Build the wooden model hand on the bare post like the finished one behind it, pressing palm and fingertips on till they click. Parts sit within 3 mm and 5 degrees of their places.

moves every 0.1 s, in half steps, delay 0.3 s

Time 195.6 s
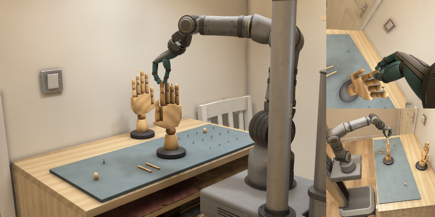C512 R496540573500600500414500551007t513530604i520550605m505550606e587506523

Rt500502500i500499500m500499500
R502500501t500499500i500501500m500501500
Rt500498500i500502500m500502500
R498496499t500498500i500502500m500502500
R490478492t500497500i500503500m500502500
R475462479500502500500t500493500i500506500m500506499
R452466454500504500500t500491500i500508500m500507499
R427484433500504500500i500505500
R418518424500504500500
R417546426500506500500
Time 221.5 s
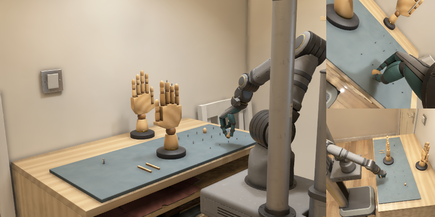C512 R559598600509598484433518572004t513527605i513551606m506536557e604513527

R508504507527518469500
R508506507527518469500
R506508506525516468500
R506508508527516469500
R505510510529518470500
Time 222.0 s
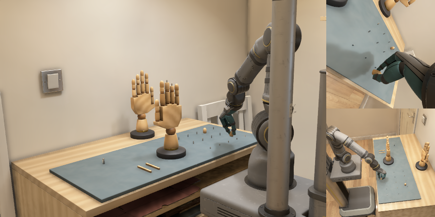C512 R562597602533594503448515584004t513527605i513551606m506536557e580504518

R503516509529518470500
R501524509529518470500
R498526506525514475500
R497524503519510481500
hold
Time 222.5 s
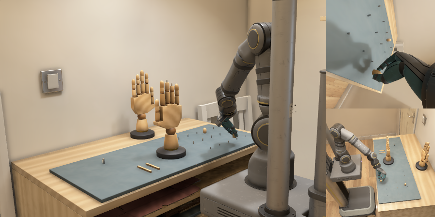C512 R564599604556581515464508593004t513527605i513551606m506536557e570505519

R500506500506502496500
hold
R500500500500500500500
hold
Rt501504499i501495498
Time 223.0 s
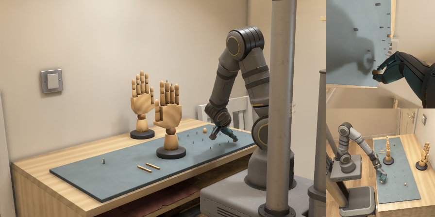C512 R564603604568571521471500596004t513527605i513551606m506536557e557508523

R501500503
R501506503503500503500
R502510501506500506500
R502514501
R500514500503500505500i500497499
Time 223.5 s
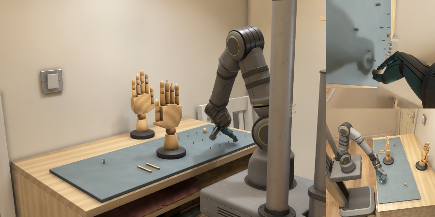C512 R564603604568571521471500596004t513527605i513550605m506536557e557508523

R500510500t500501500i500499500
Rt500499500i500501500
Rt500498500i500501500
Rt500498500i500502500
Rt500497500i500503500
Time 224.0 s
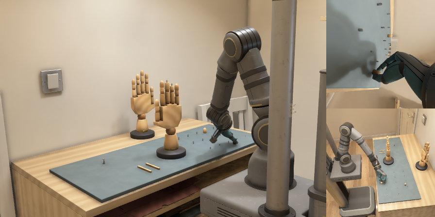C512 R564606604565573523471496596004t513527605i513551605m506536557e555508524

Rt500495500i500506500m500500501
Rt500495500i500506500m500500502
Rm500501503
Rm500500502
Rm500500502
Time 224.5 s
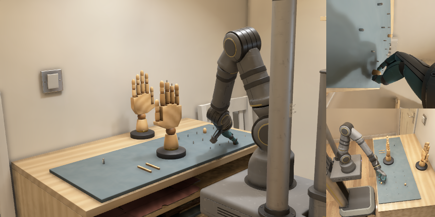C512 R564606604565573523471496596010t513523605i513554605m506536558e555508524

hold
Rm500500502
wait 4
R501500503
hold
hold
hold
R502492501500508506500i500501500
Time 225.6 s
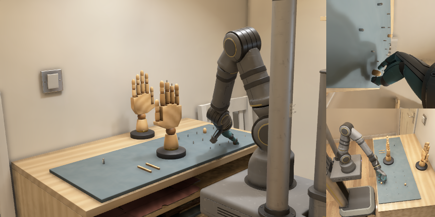C512 R564606604565573523471496596016t513519605i513559605m506537562e555508524

R501482503502514513500
R501472503503524522500
R501468503504528527500
R503464503503532528500
R503464503502532530500
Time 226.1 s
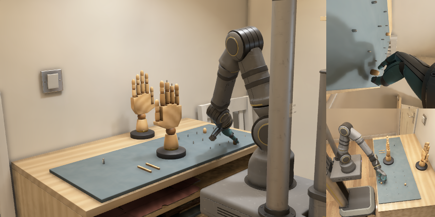C512 R564604605561577519479493598016t513519605i513560605m506537562e558507523

R505466504502532530500
R505470504502532530500
R505478504502532530500
R505484504502532530500
R506492502502532530500
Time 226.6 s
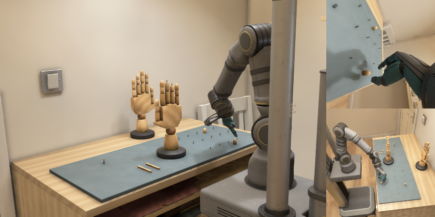C512 R565597605546588508503489599016t513519605i513560605m506537562e566505520

R508494503502534530500
R506498502502534530500
R505502504503532528500
R503506503503532528500
R506510502503530528500
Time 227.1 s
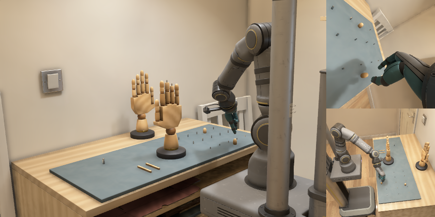C512 R565595605525597501532491594016t513519605i513560605m506537562e570505519

R504512501502526524500
R504514501502520520500
R502510501
hold
hold
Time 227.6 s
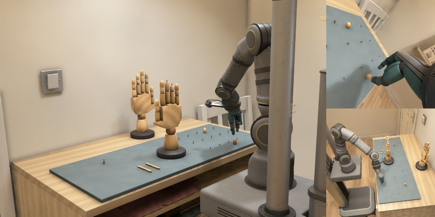C512 R566597605503600500554498584016t513519605i513560605m506537562e570505520

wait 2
Rt500496500i500504501m499500504
Rt499488501i502514501m499503518
Rt500478500i503522500m498521535
Rt500475498i505524498m499541538
Rt500480498i505517498m500549525
Rt500489498m502533508
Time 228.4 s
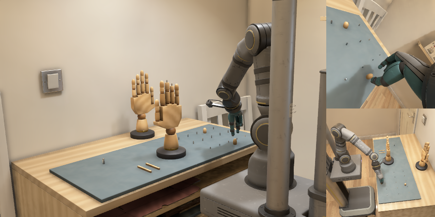C512 R566597605500600500556500583022t513516605i513565606m505536568e570505520

Rt500495499m502519500
Ri501501500m501507499
hold
Rt500508501i501496500m500495500
Rt500514501i500489501m500489500
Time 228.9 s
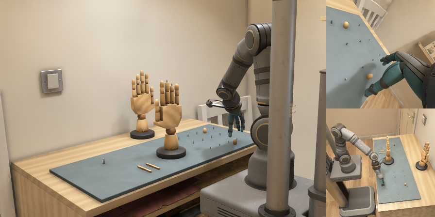C512 R566597605500600500556500583081t512490603i519588605m505586605e570505520

Rt500515501i500486501m500488500
Rt500512500i500488500m500488500
Rt500512500i500489500m500488500
Rt500514500i500489500m500488500
Rt500508500i500488500m500488500
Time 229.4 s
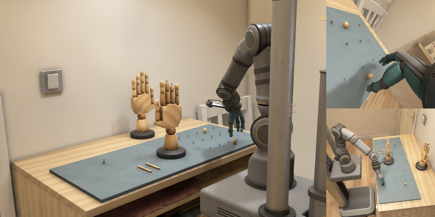C512 R566597605500600500556500583065t513501605i520579606m505580605e570505520

Rt500504500i500495500m500495500
Rt500503500i500495500m500495500
Rt500503500m500496500
Rt500501500m500499500
Rt500505499i500496499m500497499
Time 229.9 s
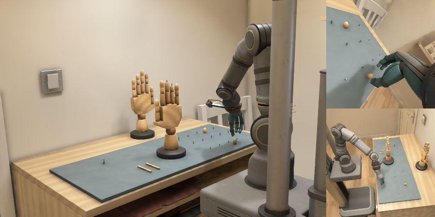C512 R566597605500600500556500583035t513516605i520562606m505563605e570505520

Rt500501500i500500499m500499500
Rt500501500
Ri500501500
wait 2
R498516499
R496532499t500503500i500499500m500497500
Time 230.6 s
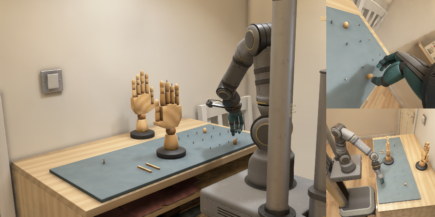C512 R566597605500600500556500583028t513519604i520559605m505560605e570505520

R496542499t500505500i500497500m500495500
R498538499t500505500
R500524500t500505500i500496500m500495500
Rt500504500i500497500m500495500
Rt500504500i500497500m500495500
Rt500504500i500497500m500495500
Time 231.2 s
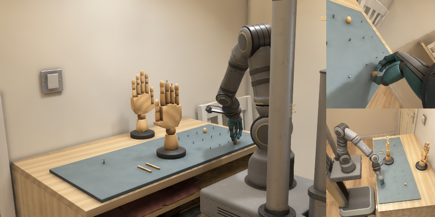C512 R565604604500600500556500583021t513523604i520557605m505556605e565506523

Rt500504500i500496500m500495500
Rt500504500m500495500
Rt500499500i500496501m500500499
Ri500496500m500501499
Ri500495500
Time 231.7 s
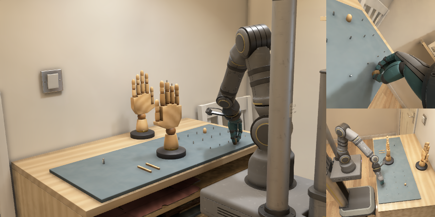C512 R565605604500600500556500583010t513528605i520552605m505549606e564506524

Rt500504499i500499500m500498500
Rt501510498i499498499m500496499
R499496502t501508498i499499499m500497499
R496474501500498500500i499498499
R491444497500494500500t500507498i500496499m500497499
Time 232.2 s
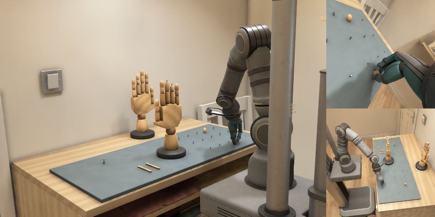C512 R565605604500600500556500583009t513527605i520548606m505549605e564506523

R474416489500484500500t500508497m500496498
R455400483500472500500t500508498i499495498
R440394478500464500500t500509497m500495498e601502456
R430392475500462500500i499495498
R429396472499462502500t501511496
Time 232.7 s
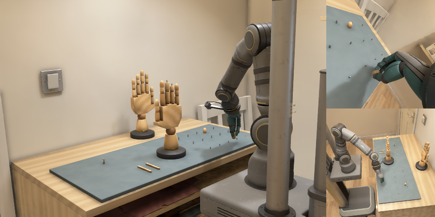C512 R563597604500600500553500585007t513529604i520549606m505549605e571504519

R429396474499462502500m499494497
R429396474499462502500
R427396473498462499500t501510497
R427396473498462499500
R427398473500462500500e508502513
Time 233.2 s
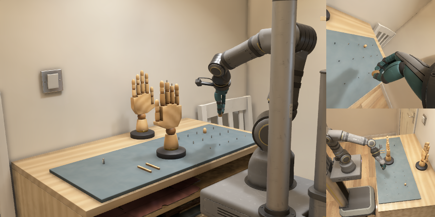C512 R548572598499600501526500596006t513530604i520549605m506548605e591506511

R429396474499464502500e501500517
R427398473499464502500
R421404471500462500500
R413414469500460500500
R403444463500460500500
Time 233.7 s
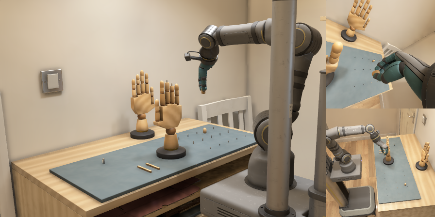C512 R532548591499600500497500600006t513530604i520549605m505548605e594507513

R397474461499462502500
R415508469499470502500
R444526479499482502500
R473524491
Rt500507498i499496499m500496498
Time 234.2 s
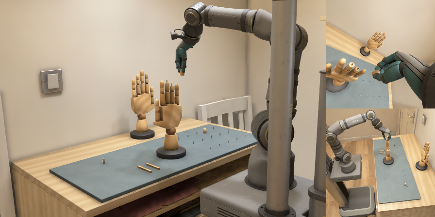C512 R511532583499600500467500594006t513530604i520549605m505548605e585505516

hold
hold
R501500503500498500500
hold
R501506503502500501500
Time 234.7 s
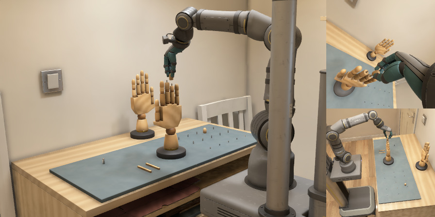C512 R504536580499600500459500591006t513529604i520549605m505548605e582505516

R502514501
R502520501501502503500
R501520503
R501516503
hold
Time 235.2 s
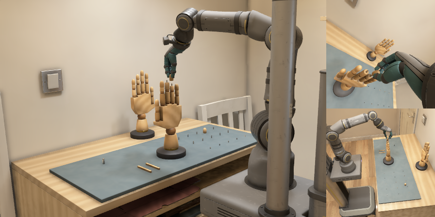C512 R504537580498600500459499591006t513529604i520548605m505548605e583505516

hold
Rt501508497m500495498
Rt501510497i499495498
Rt501511497m500494498
R499506502t501516495i498492497m499492497
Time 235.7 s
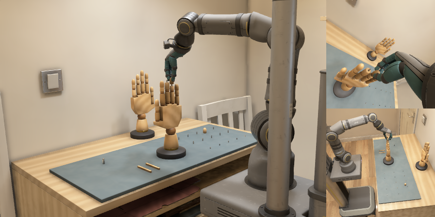C512 R504539580497600501459498591006t513529604i520548605m505548605e584505516

R499508502t502518494m499491496
R499512502t502518493i498491497
R499516502
R499520502i498491496m500490495
R499520502
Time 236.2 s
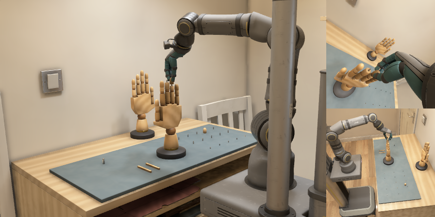C512 R504539580497600501459498591005t513530604i520548605m505548605e584505515

R499520502
hold
hold
R497506501
hold
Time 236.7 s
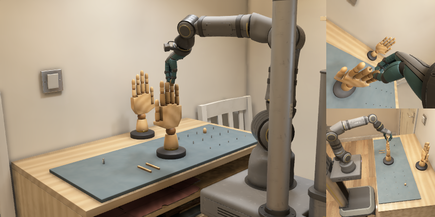C512 R504541581497600501459498591006t514530604i520548605m506548605e584505515

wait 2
R499500502t501515495i498493498m499492496
R500498500t500513495i499494498m499493496
R499498502t500511496i499495498m499494497
R499498502t500508498i499496499m499495498
Rt500506498i499497499
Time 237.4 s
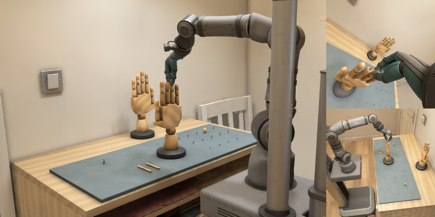C512 R504541580497600501459498591006t514530604i520548605m506548605e584505515

Rm500496498
hold
Rt500505499i499498500m500497499
Rt500502500i500499500m500499500
R499502502t500499500i500501500m500501500
R499502502t500499500m500501500
R499496502t500498500i500502500m500502500
R501472503500498500500t500498500i500503500m500503500
R505448510500496500500t500495500i500506500m500507500
R522442541500492500500t500492500i500509500m500509500e490500509
R538456574500490500500i500507500
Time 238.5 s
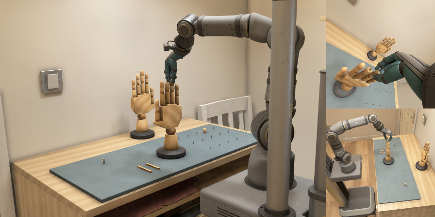C512 R504541580498600501459499591010t513527605i520550605m505549605e584505515

R552478602500488500500
R557496612501488498500m500502500
R557520612501486498500
R555538607501486498500
R550562597503486499500
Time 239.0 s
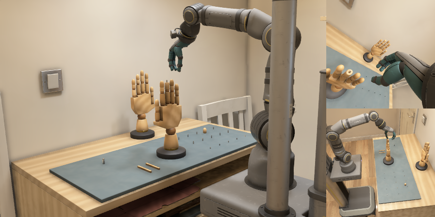C512 R510531591497600500454499589027t513519605i520559605m505559605e581505517

R544580589502486501500
R541594579502486501500
R538600574500486500500
R537602572500488500500
R537604572500488500500
